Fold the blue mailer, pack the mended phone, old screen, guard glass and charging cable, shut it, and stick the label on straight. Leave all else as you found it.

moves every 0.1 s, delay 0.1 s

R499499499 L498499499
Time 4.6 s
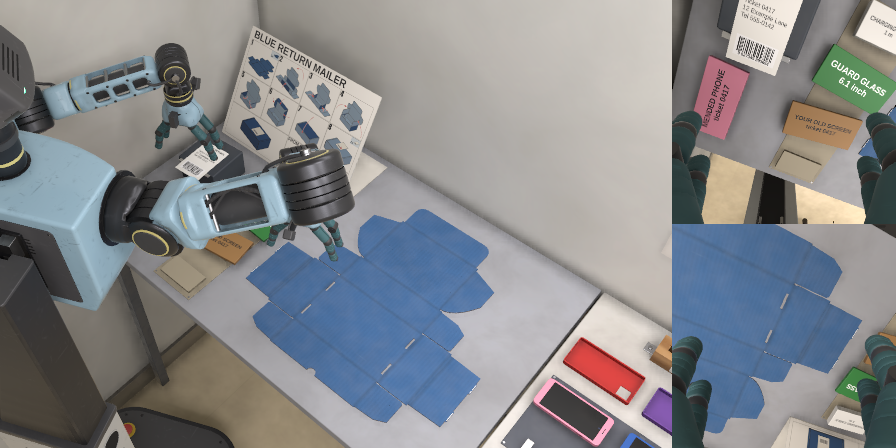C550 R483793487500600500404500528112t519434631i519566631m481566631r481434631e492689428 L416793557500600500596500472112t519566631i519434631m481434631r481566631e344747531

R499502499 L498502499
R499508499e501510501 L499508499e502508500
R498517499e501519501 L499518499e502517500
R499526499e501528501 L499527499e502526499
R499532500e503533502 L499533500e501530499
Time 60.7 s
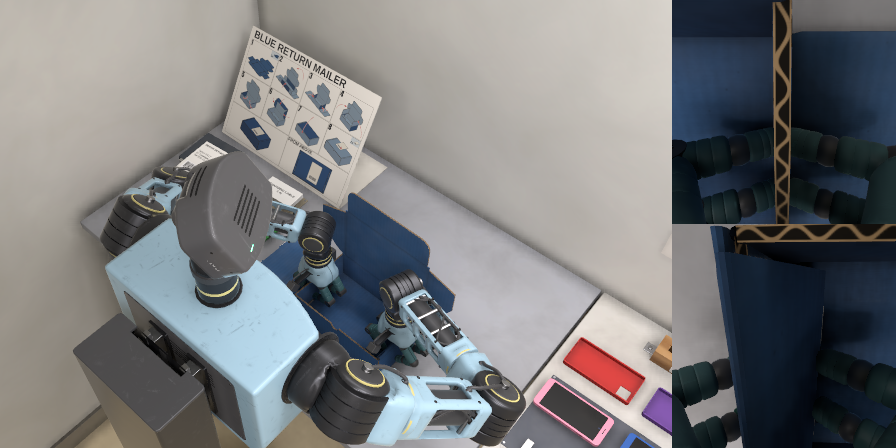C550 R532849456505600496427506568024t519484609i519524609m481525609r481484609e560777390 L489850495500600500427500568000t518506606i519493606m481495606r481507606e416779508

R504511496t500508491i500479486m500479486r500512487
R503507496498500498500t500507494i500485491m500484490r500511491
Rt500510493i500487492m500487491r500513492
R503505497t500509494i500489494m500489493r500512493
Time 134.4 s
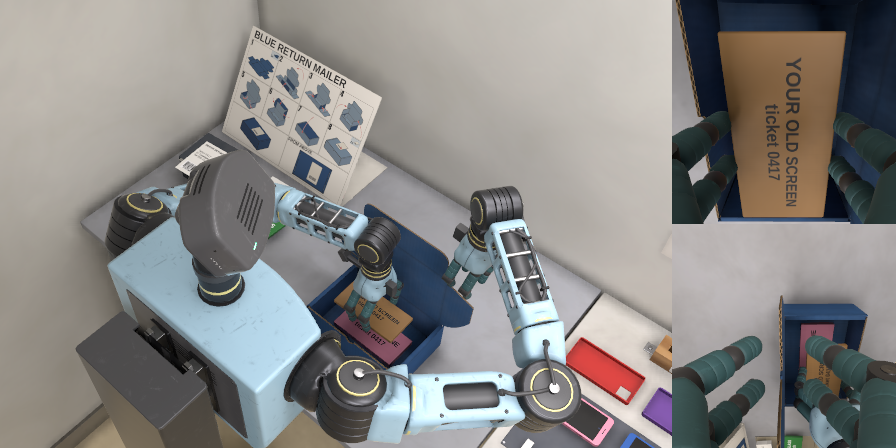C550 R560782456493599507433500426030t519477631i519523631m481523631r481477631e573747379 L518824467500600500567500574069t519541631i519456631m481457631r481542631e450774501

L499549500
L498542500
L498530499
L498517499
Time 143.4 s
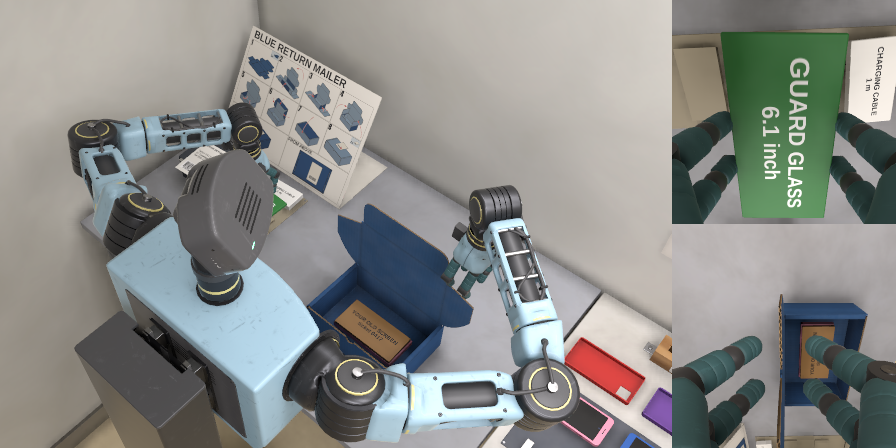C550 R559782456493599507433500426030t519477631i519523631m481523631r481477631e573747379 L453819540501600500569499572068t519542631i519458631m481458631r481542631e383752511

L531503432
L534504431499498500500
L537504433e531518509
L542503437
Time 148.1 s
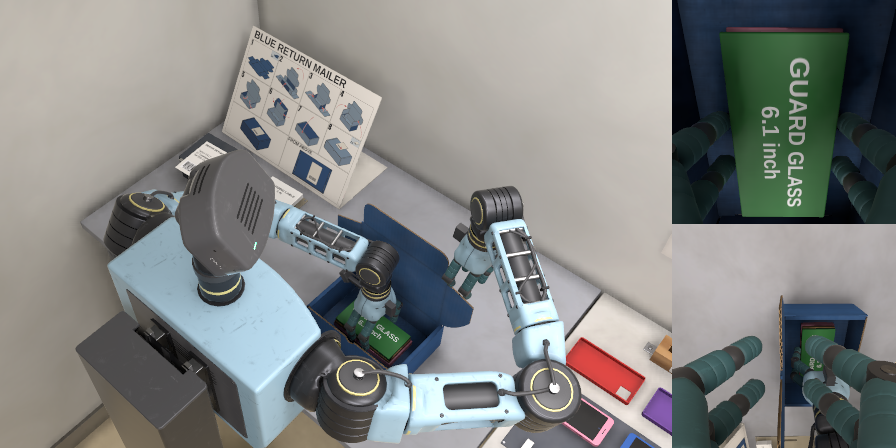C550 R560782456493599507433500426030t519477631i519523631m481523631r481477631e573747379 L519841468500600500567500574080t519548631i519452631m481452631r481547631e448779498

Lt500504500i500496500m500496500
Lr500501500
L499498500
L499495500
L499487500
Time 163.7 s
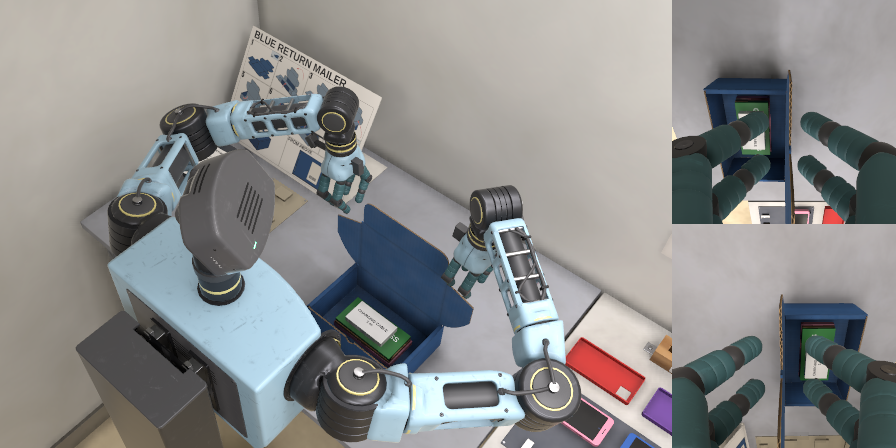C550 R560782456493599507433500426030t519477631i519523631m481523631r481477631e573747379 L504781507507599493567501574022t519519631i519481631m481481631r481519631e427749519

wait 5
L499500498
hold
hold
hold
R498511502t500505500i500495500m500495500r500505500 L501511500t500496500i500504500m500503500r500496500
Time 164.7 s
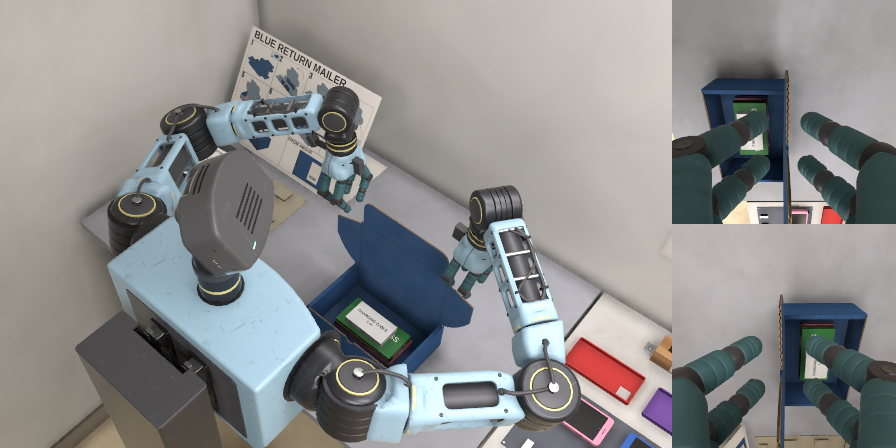C550 R560782456493599507433500426030t519477631i519523631m481523631r481477631e573747379 L504782507507599493567500574022t519519631i519481631m481481631r481519631e427749519

R497523504500501500500 L502523501t500496499i500504499m500505499r500496499
R496533506t500505500i500495500m500494500r500506500 L504533501t500496500i500503500m500503500r500497500
R497537506t500504500i500495500m500495500r500505500 L504537501500501499500t500497499i500503499m500504499r500496499
R496538505500501500500t500507498i500491497m500490497r500510497 L504538499t500501500i500499500m500499500r500501500
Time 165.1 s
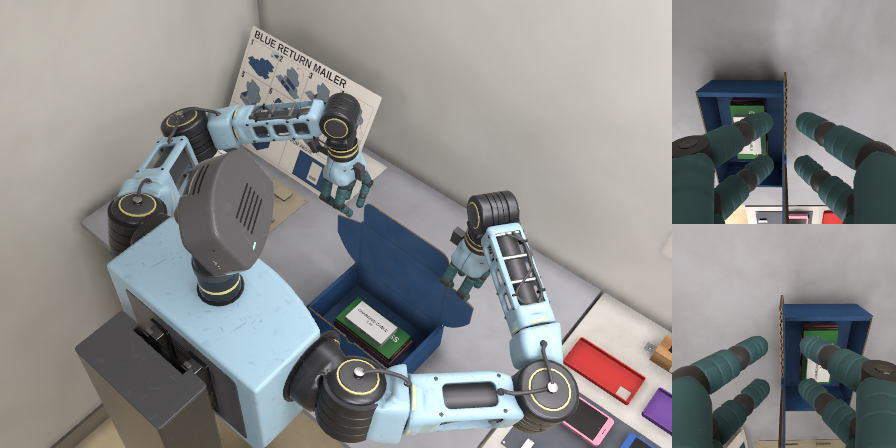C550 R559789458492599507433500426020t519482631i519518631m481518631r481482631e572750380 L505789507507599493567501574015t519515631i519485630m481485631r481515630e427753518

R496536503t500502500i500498500m500498500r500502500 L502536498t500497499i500504499m500505499r500496499
R496526501 L501526498t500501501i500498501m500499501r500502501
Lt500497499i500503499m500504499r500496499
Lt500501501i500499501m500498501r500501501
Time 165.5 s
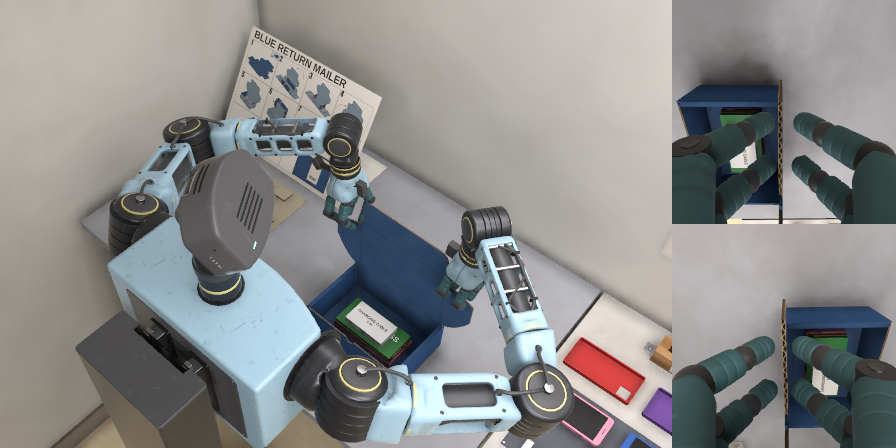C550 R558799459492599507432500427013t519485631i519515631m481514631r481486631e572754380 L506799507508599493568500573013t519514631i519486630m481487631r481514630e427757517

hold
Lr500502501
hold
Rt500505500i500495500m500495500r500505500 Lt500495500i500504500m500505500r500496500
hold
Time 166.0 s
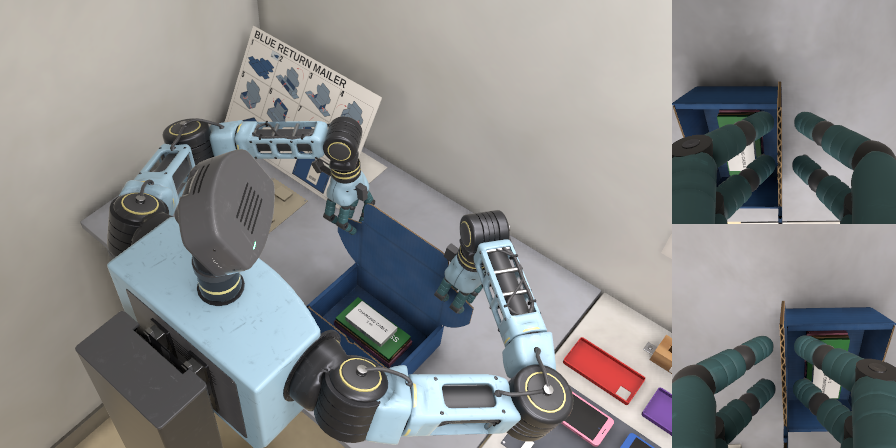C550 R558800459492599507432500427013t519486631i519515631m481514631r481486631e572754380 L506800507508599493568500573012t519514631i519486631m481486631r481514631e426757517

Rt500505500m500495500r500505500 Lt500494500i500505500m500505500r500495500
Rt500505500i500495500m500495500r500505500 Lt500494500i500505500m500505500r500495500
Rt500505500i500495500m500495500r500505500 Lt500494500i500505500m500501500r500495500
Rt500505500m500495500r500505500 Li500505500r500495500
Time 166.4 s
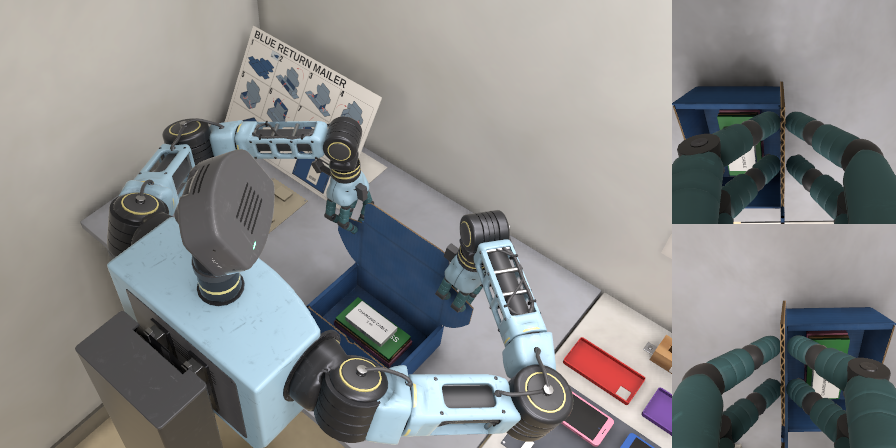C550 R558800459493599507432500427001t519492632i519509631m481509631r481491631e572754380 L506800507508599493568500573000t519507632i519490631m481490632r481508631e426757517

R499500499500504500500t500502499i500499499m500498499r500502499 L498499498500496500500t500497499i500504499m500505498r500497499
R497500498500511500500t500506497i500491496m500490495r500510495 L497500496500489500500t500492496i500512494m500515494r500490495
R496500496500517500500t500511494i500482491m500482490r500518491 L496500495500482500500t500487493i500520489m500522489r500483490
R494500495500521500500t500515492i500478488m500476487r500522488 L496500494500478500500t500485491i500522487m500523487r500480488
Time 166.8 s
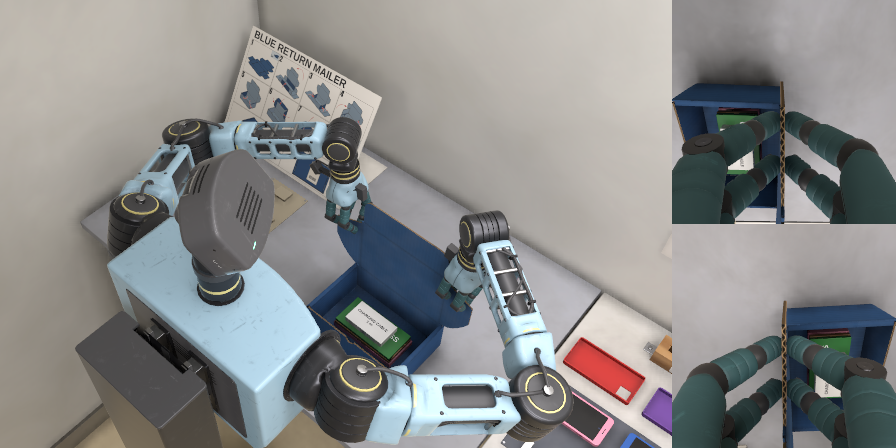C550 R558800459493599508426500433000t519493631i519507631m481508631r481493631e572754379 L506800506508599494561500579000t519506631i519492631m481492631r481506630e426757517

R494500495501523500500m500477487r500521488 L496499494500476500500
R493500495501524500500e501497494 L496499493500476500500
R492500496501525500500e501497495 L496499493500476500500i500520489m500522488
R492500496501525500500i500480489e500499497 L496499492500475499500r500482490e497499501
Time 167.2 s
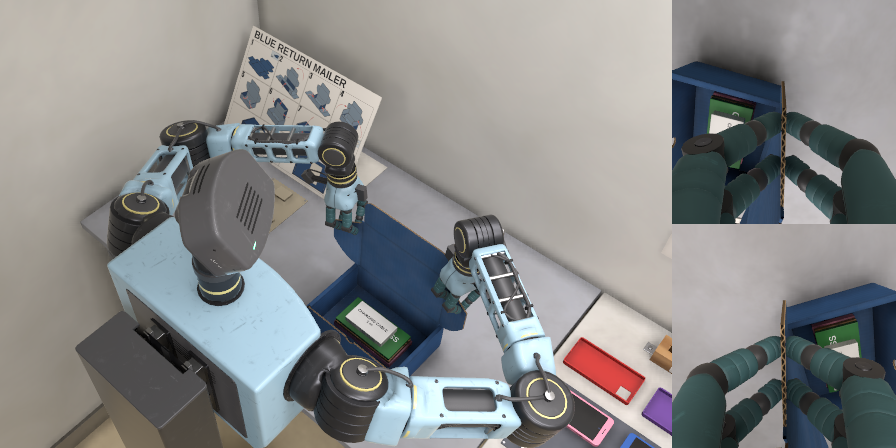C550 R556800457496599510411501454000t519493631i519507630m481507631r481494631e572754377 L505800504510599496538500592000t519506631i519493630m481492631r481505630e425758517

R491500496501525500500 L496499491501475499500
R491500496502524500500 L496499491501475498500
R490500496502524499500 L496500491501476498500
R490500497502524499500 L497500491501476498500
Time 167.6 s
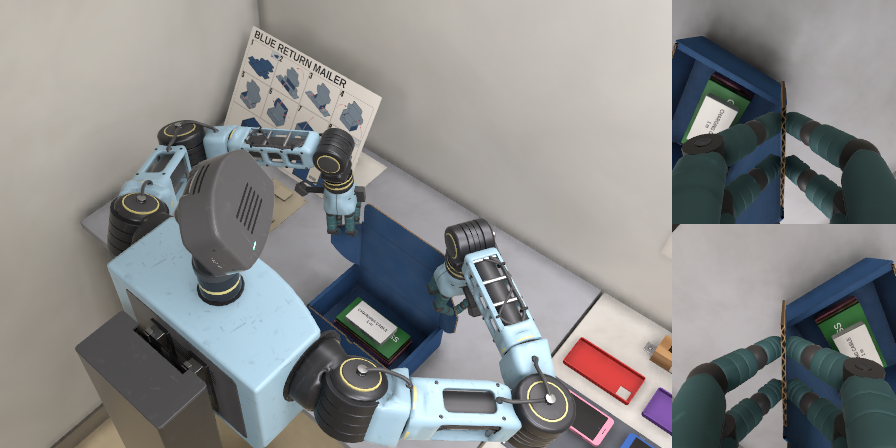C550 R554800456499599512402502480000t519494631i519507630m481507631r481494631e572754375 L504800502512599500512498599000t519506631i519493630m481492631r481506630e423758517

R490500497502524499500 L497500491501476498500
R490500498503524500500 L498500491501476498500
R490501498503524500500 L498500490501475497500
R489501499503524499500 L498500490501475497500
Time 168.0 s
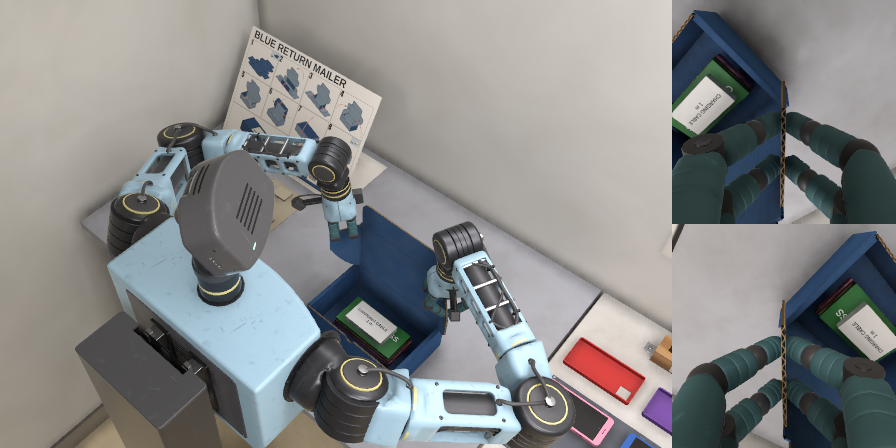C550 R551800455504599514400503507000t519494631i519507630m481507631r481494631e572755375 L503801499514599505485497599000t519506631i519493630m481492631r481506630e423760517

R489501499503524499500 L499500490501476497500
R489501499504524499500 L499501491501476497500
R489501500504524499500 L499501491501476496500
R490502501505524499500 L499501492501476495500
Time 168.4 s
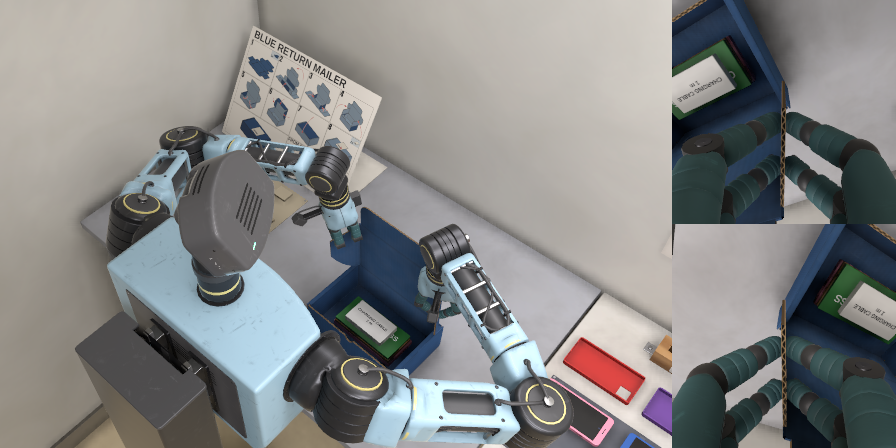C550 R548801455509598516406503534000t519494631i519507630m481507631r481494631e571756376 L503801496515598511459497591000t519506631i519493630m481492631r481506630e424762516

R490502503506524499500 L500501493501476494500
R490503504507523499500 L500502494502477494500
R490504507508522497500 L500503498503478493500
R491506511510520495500 L501505503505480490500
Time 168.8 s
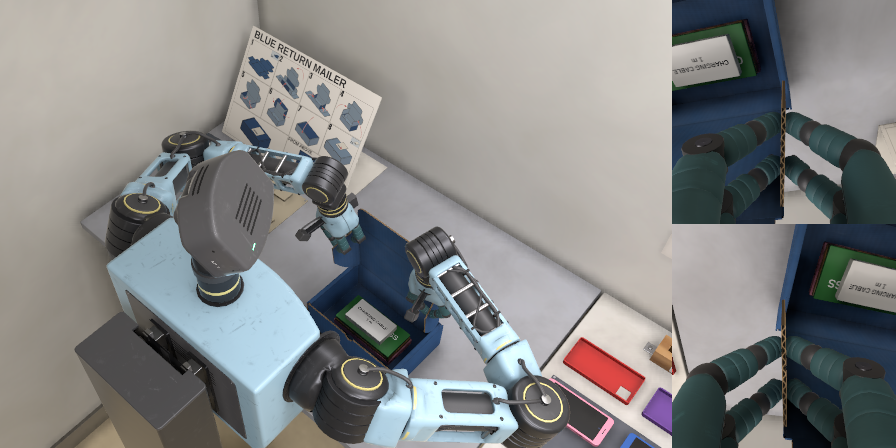C550 R546801456515597519418502557000t519494631i519507630m481507631r481494631e571758378 L503802495518597517436498577000t519506631i519493630m481492631r481506630e425764515

R492509515513517492500 L500508508508483487500
R493512517516512490500 L498511511511488485500
R493515516518507487500e496511505 L496513513514492484500
R493517514518503485500 L495515512516496484500
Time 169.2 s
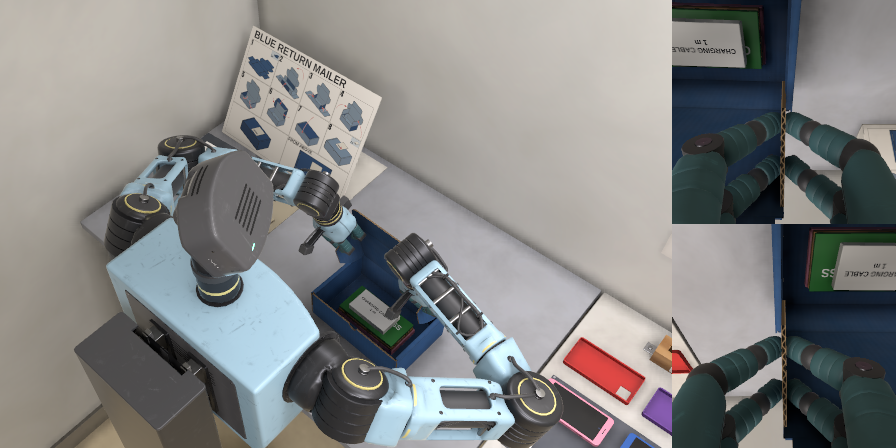C550 R544804461529591530428499570000t519494631i519507630m481507631r481494631e569762381 L503804498528591531425501566000t519506631i519493630m481492631r481506630e420766515

R492519510518501484500 L494517509517498484500
R491521504518500484500 L492519503518500484500
R490523499518500484500 L490520498518500483500
R490523496518500483500 L490521495518500483500
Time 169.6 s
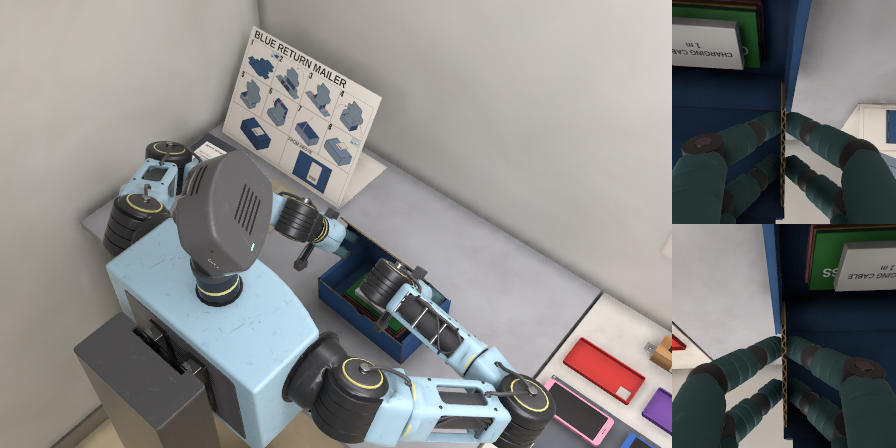C550 R542810464544577546429498570000t518494631i519507630m481507631r481494631e568766381 L502810501543577548424502565000t519506631i519493630m481492631r481506630e413770513

R490525494518500483500 L490522493518500483500
R491526493518499483500 L491523492518500483500
R491527492518499483500 L491524491518500484500e490518488
R491528491518499483500 L491524491517500483500e494518487
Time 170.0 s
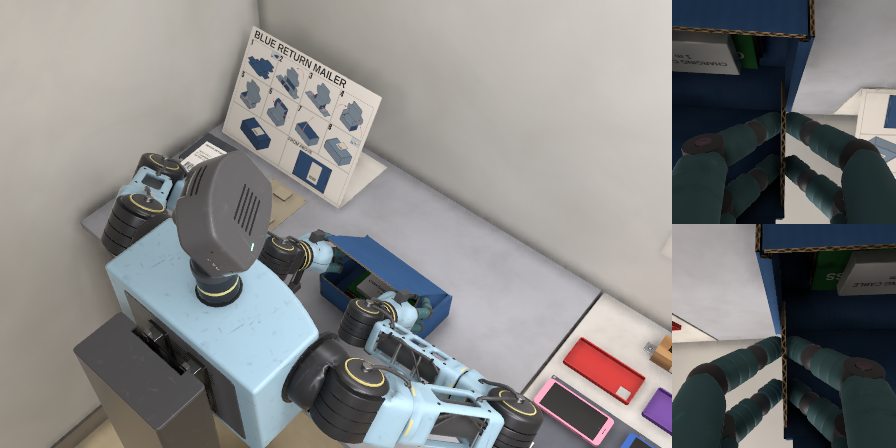C550 R539816462557557560429498570000t518494631i519507630m481507631r481494631e564774379 L499817499555556561425503566000t519506631i519493630m481492631r481506630e408776510

R492524492515499486500 L493520491514501486500
R495516494510499491500 L495513493509501491500
R497508497
hold
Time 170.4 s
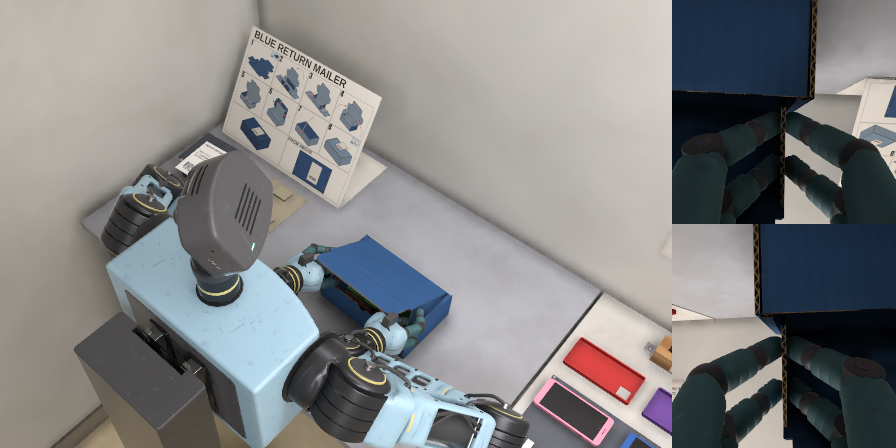C550 R538822461562541567428497569000t518494631i519507630m481507631r481494631e561779378 L498822497562541567425503567000t519506631i519493631m481493631r481506630e407780507

hold
hold
R498501498t500510495i500485492m500482490r500515492 Lt500489495i500516492m500516492r500485492
R497501497t500503499i500495498m500494498r500505498 L498498498t500496499i500506498m500506498r500495498
R495499494t500499500i500501500m500501500r500499500 L495496495t500501500i500499500m500499500r500501500
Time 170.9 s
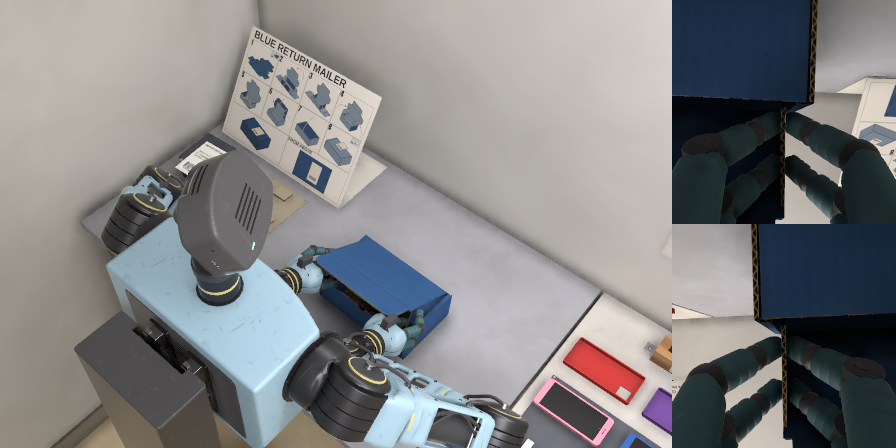C550 R537822460562540567428496569000t518493631i519507630m481507631r481493631e561779378 L497822497562541567425503567000t519506631i519492631m481492631r481507630e406780507

R492497490t500497500i500503500m500503500r500497500 L491495491t500503500i500497500m500497500r500503500
R486495482t500496500i500505500m500505500r500495500 L484492485t500505499i500495499m500495499r500505499
R484492474t500484499i500517500m500517499r500482499e500501492 L476491482t500517499i500483500m500483499r500517500
R496492466t500469498i500527500m500527499r500473499e505493481 L467492493t500532498i500473500m500473500r500528500
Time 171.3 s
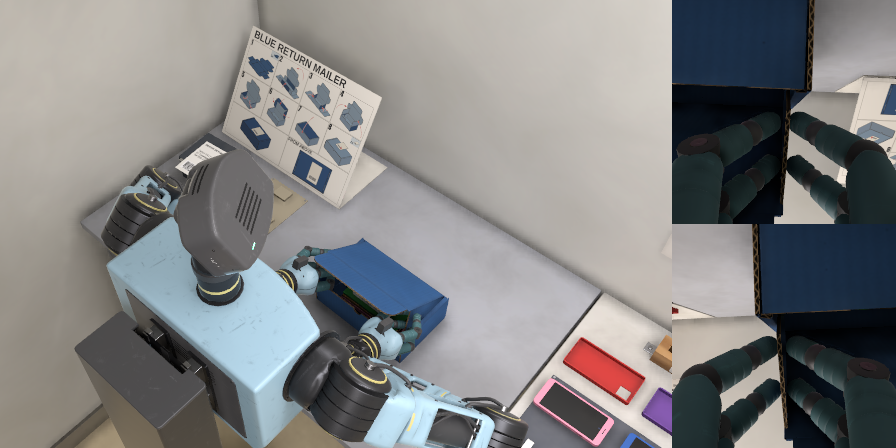C550 R534821456562541567427497569011t518486631i519513631m481514631r481487631e561780377 L493820493562541567426504567011t519514631i519486631m481486631r481513630e404780506

R513494461t500463499i500536501m500535500r500465500 L461495510t500537499i500464500m500465500r500536500
R531497459t500465500i500537500m500536500r500464500 L457497527t500533500i500465500m500465500r500536500
R541499461t500479501 L458499537
R547500473t500490500 L470500544
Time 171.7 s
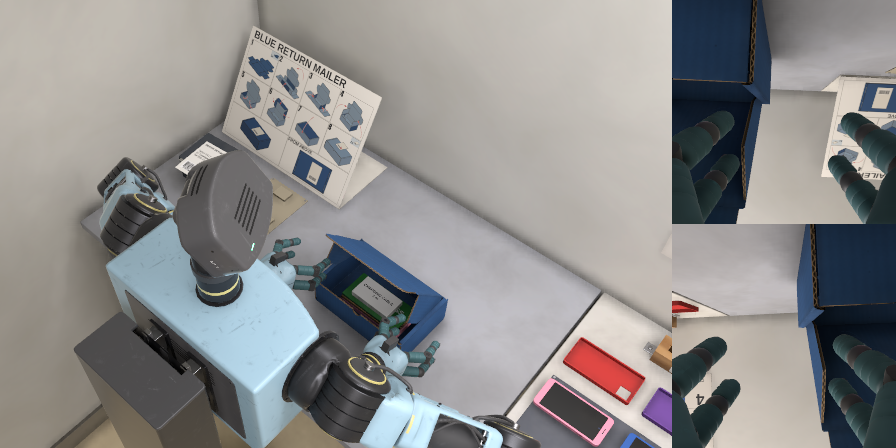C550 R541819444562541567427497569092t518444631i519552632m481552632r481448632e564772363 L480819499562541567426504567090t519555631i519448632m481449632r481552632e390771507

R550500489499500499500i500506499 L486501549500499501500
R547497505495496498500 L504501550496500505500
R541493515490490497500 L517501548490500510500e502477510
R532486519483484495500 L525498543483500517500e512477515
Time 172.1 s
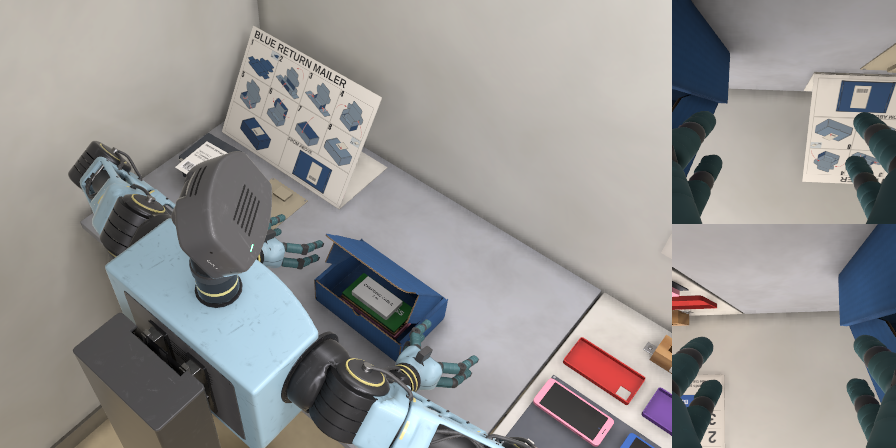C550 R556819443560542568425501566100t518442631i519558631m481558631r481443631e566761353 L479820515560546565426503567098t519557631i519443631m481443631r481557631e384762508

R525482519478479493500 L528496537477500522500
R520478518475476492500 L529495533474501525500
R518477517474474492500 L530495530472501525500
R517475518474473492500 L531495530471501526500
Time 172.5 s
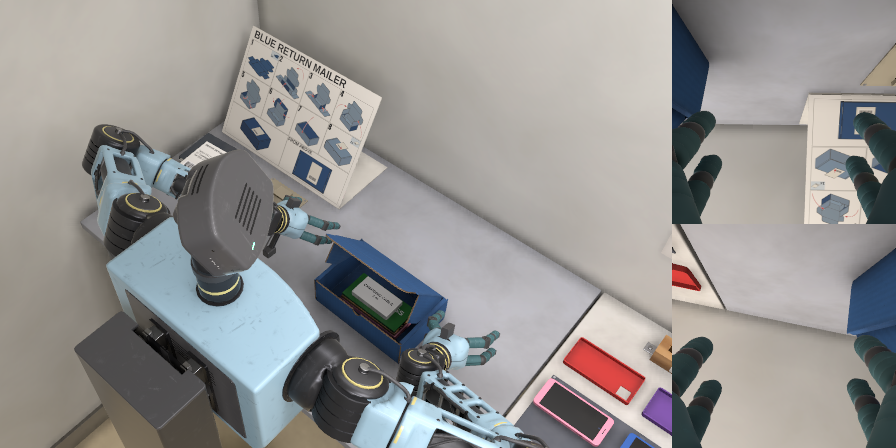C550 R563813449547556568412522543100t518442631i519558631m481558631r481442631e567751348 L488820527544574550425500566098t519557631i519443631m481443631r481557631e392756514

R516474518474473492500 L531495530471501526500
R511470517474473492500 L532496530470501526500
R506466514474473492500e508476514 L531496529471501525500
R500463512474473492500 L526496524475501521500
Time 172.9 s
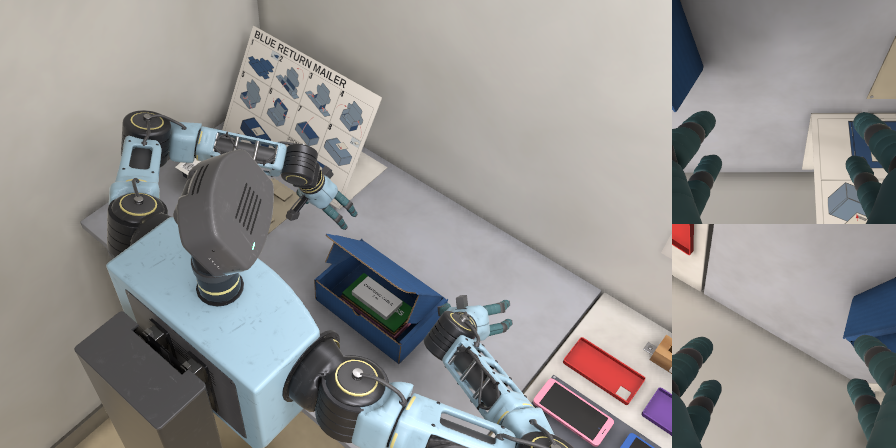C550 R568805454534571561408538507100t518442631i519558631m481558631r481442631e569744350 L497820537519595523425499567098t519557631i519443631m481443631r481557631e411753519

R497461511474473492500 L520496517481501516500
R496459510473473491500 L511497509488501510500
R495459510473473491500 L505498504
R494459510473474491500
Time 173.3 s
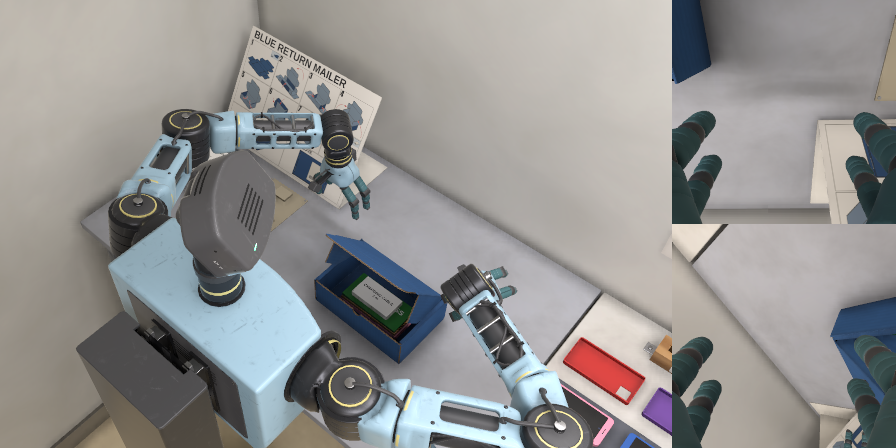C550 R568793458525584548416543468100t518442631i519558631m481558631r481442631e571736358 L502819541505600505426500568098t519557631i519443631m481443631r481557631e426753518

R494461510473474492500
R495465509476477493500 L498500500
R497471508480481494500
R498481505487488496500
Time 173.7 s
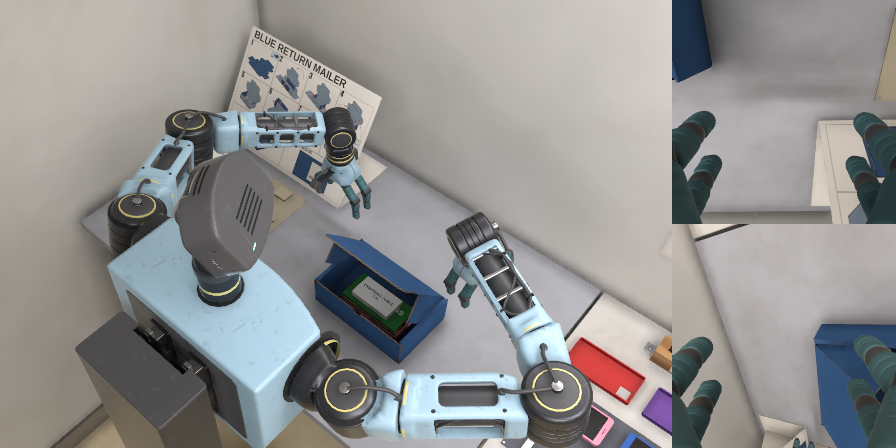C550 R566781461522593530432537437100t518442631i519558631m481558631r481442631e572729370 L502820542505600505426500568098t519557631i519443631m481443631r481557631e427753518

hold
R498496499497498499500
R499499498
hold
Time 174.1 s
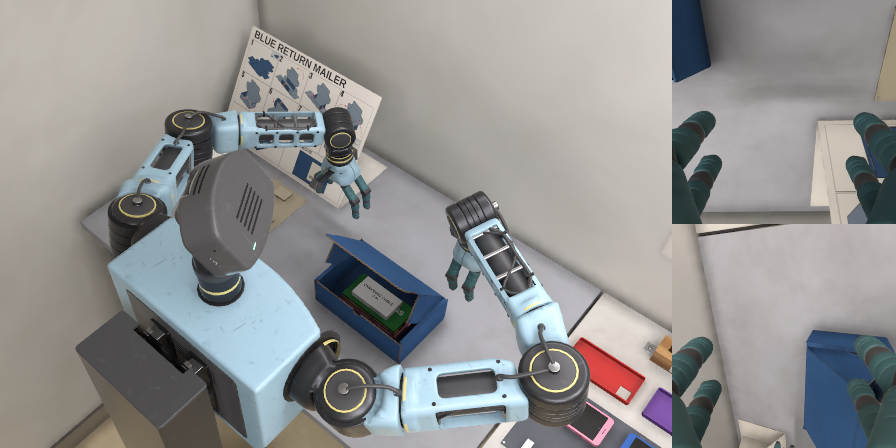C550 R566779461523594525436534431100t518442631i519558631m481558631r481442631e572727373 L502819542505600505426500568098t519557631i519443631m481443631r481557631e426753518

hold
R493500503
R485500507
R471500515500501499500
R459499523e495490539
